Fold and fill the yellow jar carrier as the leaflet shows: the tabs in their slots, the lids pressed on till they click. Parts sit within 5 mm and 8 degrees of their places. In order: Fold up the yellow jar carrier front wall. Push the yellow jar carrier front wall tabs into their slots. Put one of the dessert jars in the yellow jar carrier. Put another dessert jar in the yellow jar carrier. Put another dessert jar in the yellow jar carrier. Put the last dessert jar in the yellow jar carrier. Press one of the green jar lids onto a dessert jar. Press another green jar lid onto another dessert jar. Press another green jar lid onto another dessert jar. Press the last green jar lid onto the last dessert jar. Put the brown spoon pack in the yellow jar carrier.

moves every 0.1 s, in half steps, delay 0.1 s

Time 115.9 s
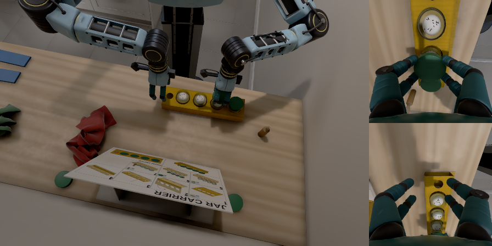C567 R490664353500600500517500599057t518463631i519536631m481536631r481463631e417598373 L546670350499600491517509598039t519526630i519471631m481470631r481527630e614622391

L502516516471500506500i502547474m502548474r502455475
L501516512480500503500i502547474m502548474r502455475
L500516506490500503500i502547474m502547474r502455475
L498514501i502547474m502547474r502455475
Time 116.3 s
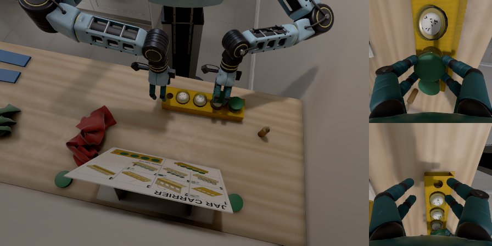C567 R490664353500600500517500599057t518463631i519536631m481536631r481463631e417599373 L547673352496597474516526595039t519526630i519471631m481470631r481527630e619622396

L499508498i502547474m502548474r502455475
L498502494i502547474m502548474r502455475
L498500492502500499500i502547474m502548474r502455475
L497502490512500497500i502547474m502547474r502455475
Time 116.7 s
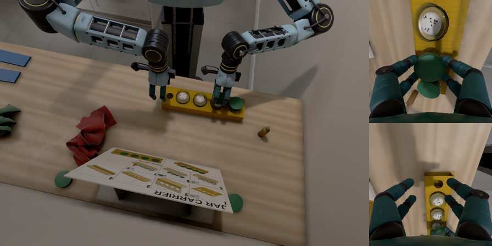C567 R490664353500600500517500599057t518463631i519536631m481536631r481463631e417598373 L547675352495596473516527595039t519526630i519471631m481470631r481527630e620623397

L498504492526500495500i502547474m502547474r502455475
L498506494536500495500i502547474m502548474r502455475
L499508496538500494500i502547474m502548474r502455475
L499510498529500494500i502547474m502548474r502455475
